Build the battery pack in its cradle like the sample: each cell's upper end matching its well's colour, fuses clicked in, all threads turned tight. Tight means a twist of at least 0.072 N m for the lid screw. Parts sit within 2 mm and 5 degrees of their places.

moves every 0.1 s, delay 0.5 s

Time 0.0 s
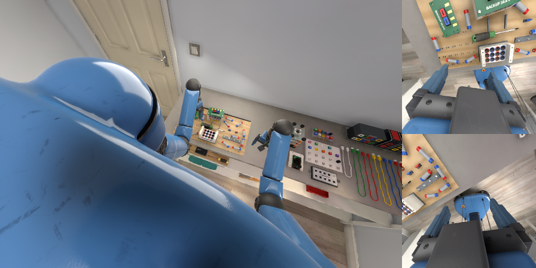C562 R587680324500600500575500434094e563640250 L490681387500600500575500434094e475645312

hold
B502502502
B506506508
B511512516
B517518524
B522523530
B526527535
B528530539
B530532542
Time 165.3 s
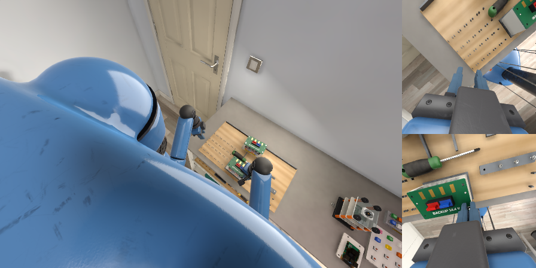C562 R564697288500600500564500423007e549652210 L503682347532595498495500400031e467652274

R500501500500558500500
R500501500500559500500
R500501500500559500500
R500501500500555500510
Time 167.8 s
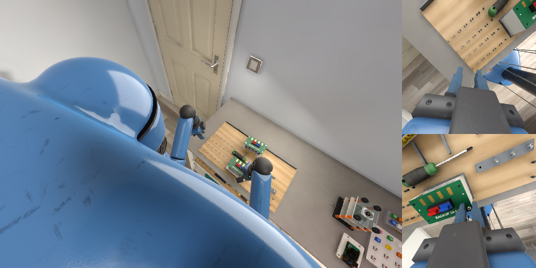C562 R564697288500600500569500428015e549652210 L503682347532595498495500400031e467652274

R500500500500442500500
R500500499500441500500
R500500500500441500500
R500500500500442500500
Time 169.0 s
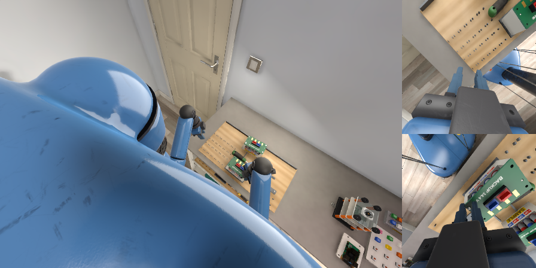C562 R564697288500600500470500595015e549652210 L503682347532595498495500400031e467652274

R500500500
R500500500500500500500
hold
hold
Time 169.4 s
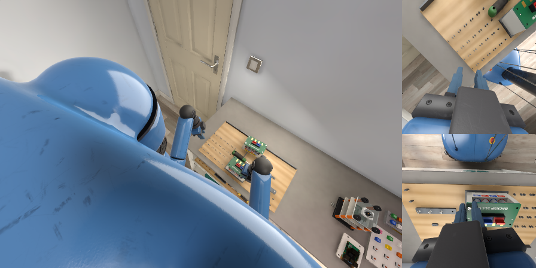C562 R564697288500600500410500544015e549652210 L503682347532595498495500400031e467652274

hold
R500500500500525500500
R500500500500550500500
R500500500500558501500
R500500500500558501500
R500500500500558500500
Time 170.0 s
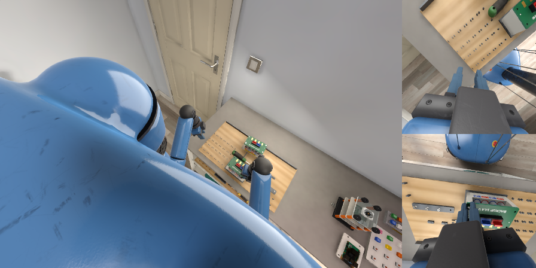C562 R564697288500600500408500539007e549652210 L503682347532595498495500400031e467652274

R500500500500558500500
R500500500500559500500
R500500500500559500500
R500500500500559500500
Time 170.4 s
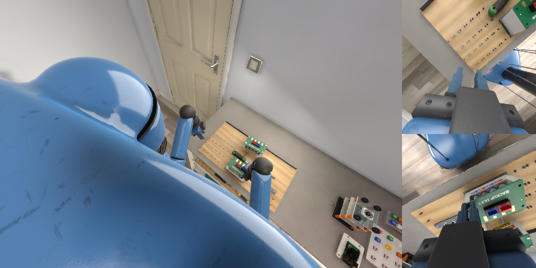C562 R564697288500600500456500590007e549652210 L503682347532595498495500400031e467652274

R500500500500558500500
R500500500500558500500
R500500500500559500500
R500500500500559501500
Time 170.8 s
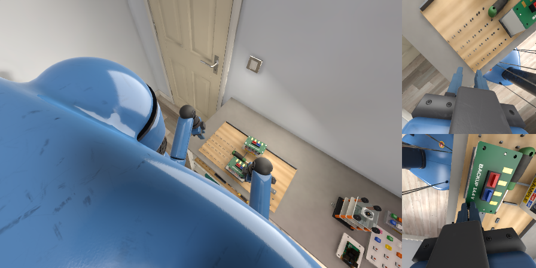C562 R564697288500600500542500591007e549652210 L503682347532595498495500400031e467652274

R500500500500559501500
R500500500500558500500
R500500500500558500500
R500500500500559500500
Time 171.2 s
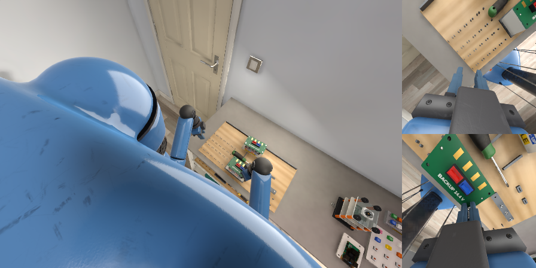C562 R564697288500600500597500524007e549652210 L503682347532595498495500400031e467652274

R500499500500559500500
R499499500500559501500
R499499500500559501500
R500499500500559500500
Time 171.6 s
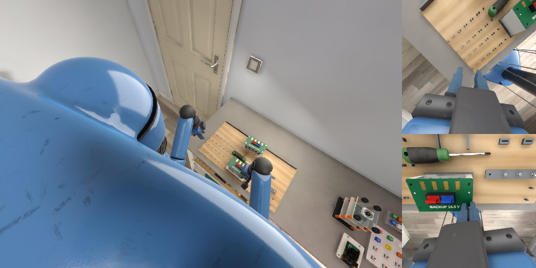C562 R564697288500600500580500439007e549652210 L503682347532595498495500400031e467652274

R500499500500558500500
R500499500500559500500
R500499500500559500500
R500499500500559500500
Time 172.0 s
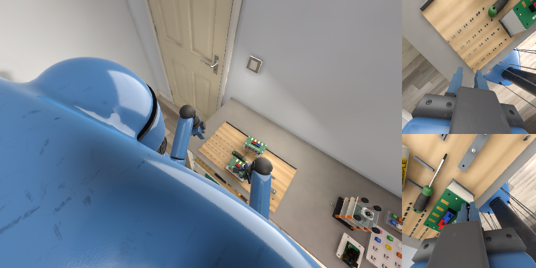C562 R564697288500600500502500400007e549652210 L503682347532595498495500400031e467652274

R500499500500554500510
R500499500500534500508
R500499500500512500500
hold
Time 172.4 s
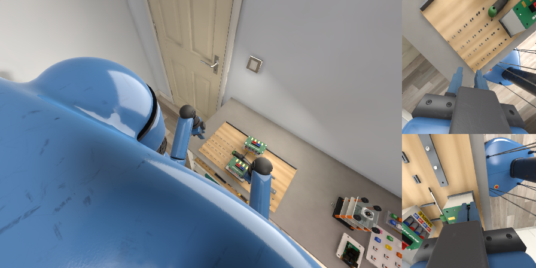C562 R564697288500600500423500436007e549652210 L503682347532595498495500400031e467652274

hold
hold
hold
hold
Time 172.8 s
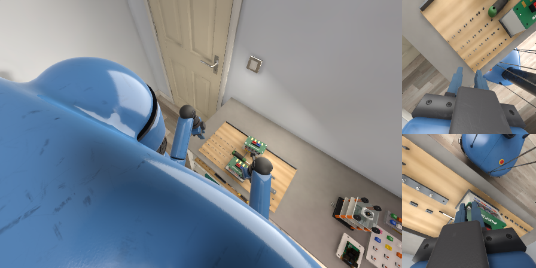C562 R564697288500600500400500494017e549652210 L503682347532595498495500400031e467652274

R500500500500475500500
R500500500500450500500
R500500500500442500500
R500500500500442500500
R500500500500442500500
R500500500500441500500
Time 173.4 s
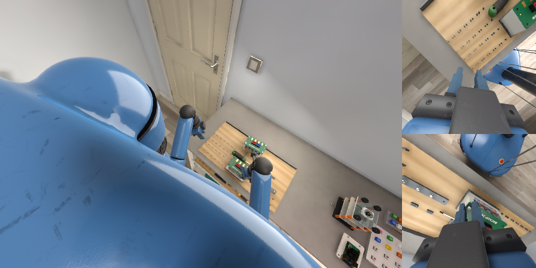C562 R564697288500600500401500489015e549652210 L503682347532595498495500400031e467652274

R499500500500441500500
R499499500500441500500
R500499500500442500500
R500500500500442500500
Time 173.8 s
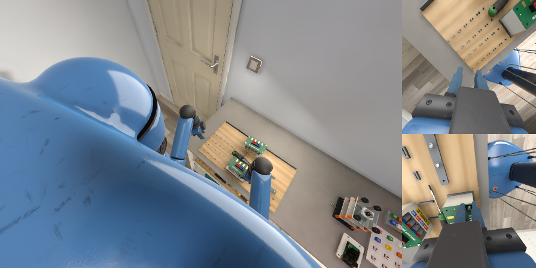C562 R564697288500600500445500417015e549652210 L503682347532595498495500400031e467652274

R500500500500441500500
R500500499500441500500
R500500499500441500500
R500500500500442500500
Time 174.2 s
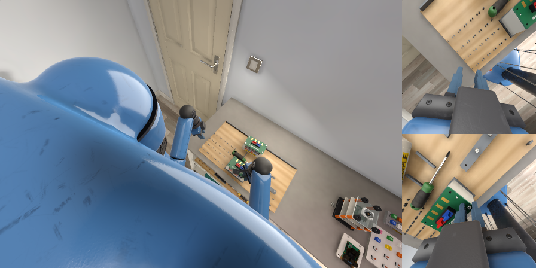C562 R564697288500600500531500405015e549652210 L503682347532595498495500400031e467652274

R500499500500442500500
R500499500500441500500
R500500500500441500500
R500500500500441500500
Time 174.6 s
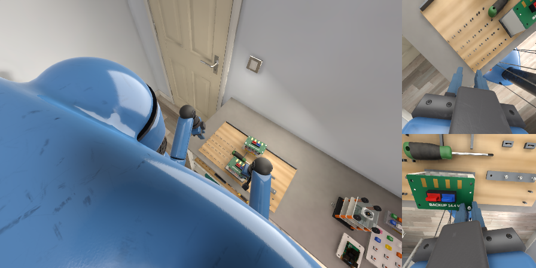C562 R564697288500600500593500464015e549652210 L503682347532595498495500400031e467652274

R500500500500441500500
R500500500501442500500
R500500500501442500500
R500499500500441499500
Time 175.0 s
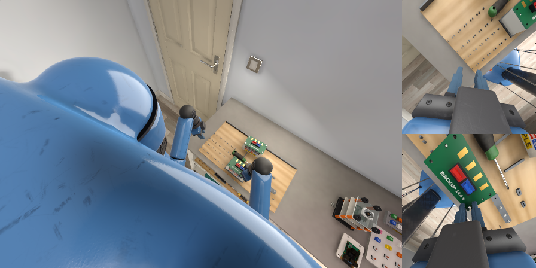C562 R564697288500600500586500551015e549652210 L503682347532595498495500400031e467652274

R500499500500441499500
R500500500500441500500
R500500500500442500500
R500500500500445500484
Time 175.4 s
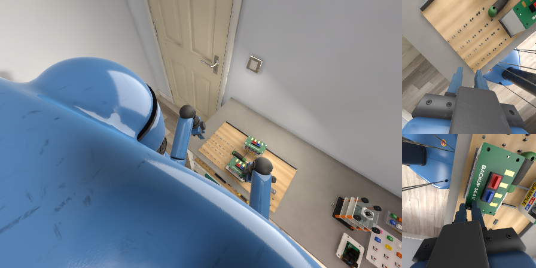C562 R564697288499600500515500599015e549652210 L503682347532595498495500400031e467652274

R500500500500466500500
R500500500500488500500
hold
hold
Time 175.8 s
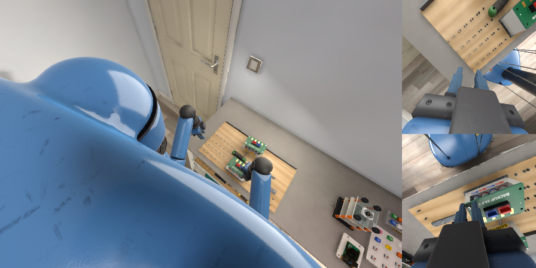C562 R564697288500600500432500573015e549652210 L503682347532595498495500400031e467652274

hold
hold
hold
R500499500501525500500
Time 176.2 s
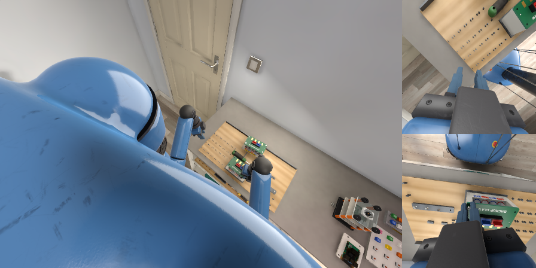C562 R564697288500600500408500539008e549652210 L503682347532595498495500400031e467652274

R500499500501550500500
R500499500500558501500
R500499500500559501500
R500499500500559500500
R500499500500559500500
R500499500500559500500
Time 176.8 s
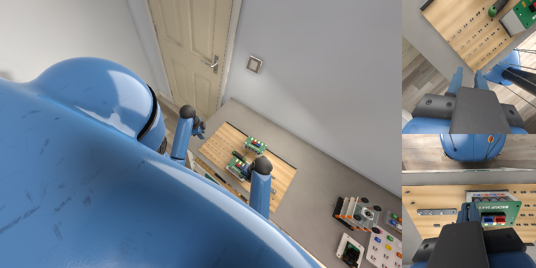C562 R564697288500600500421500562007e549652210 L503682347532595498495500400031e467652274

R500499500500559500500
R500499500500558500500
R500499500500559500500
R500499500500559500500
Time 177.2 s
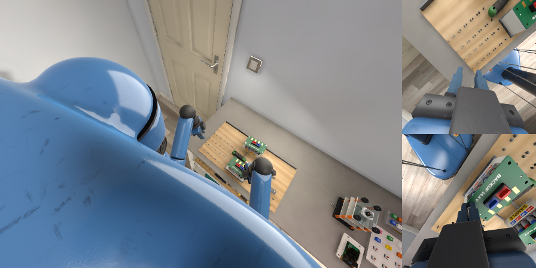C562 R564697288500600500499500600007e549652210 L503682347532595498495500400031e467652274

R500499500500559500500
R500499500500559500500
R500499500500559500500
R500499500500559500500
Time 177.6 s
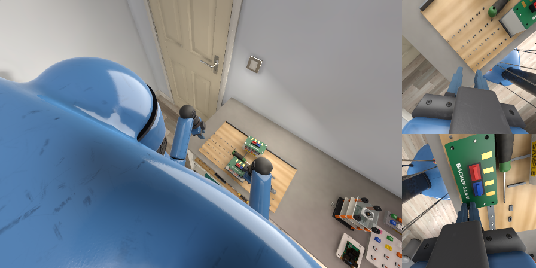C562 R564697288500600500577500564007e549652210 L503682347532595498495500400031e467652274

R500499500500558500500
R500499500500558500500
R500499500500559500500
R500499500500559500500
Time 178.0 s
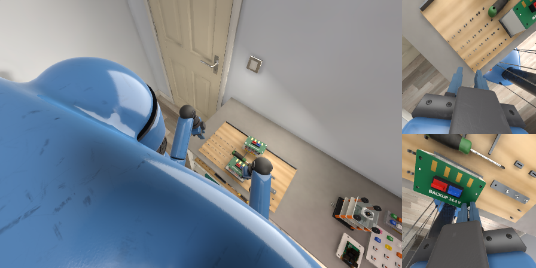C562 R564697288500600500598500479007e549652210 L503682347532595498495500400031e467652274

R500499500500559500500
R500499500500559500500
R500499500500559500500
R500499500500559500500
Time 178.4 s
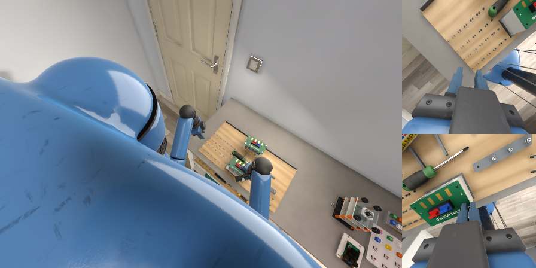C562 R564697288500600500545500411007e549652210 L503682347532595498495500400031e467652274

R500499500500559500500
R500499500500559500500
R500499500500554500510
R500499500500534500508
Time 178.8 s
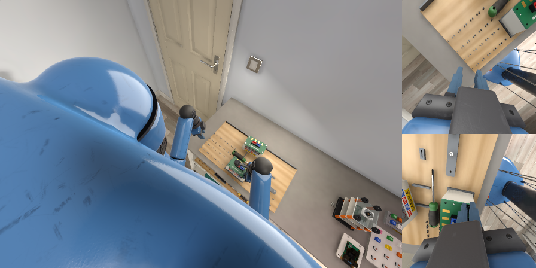C562 R564697288500600500458500409007e549652210 L503682347532595498495500400031e467652274

hold
hold
hold
hold
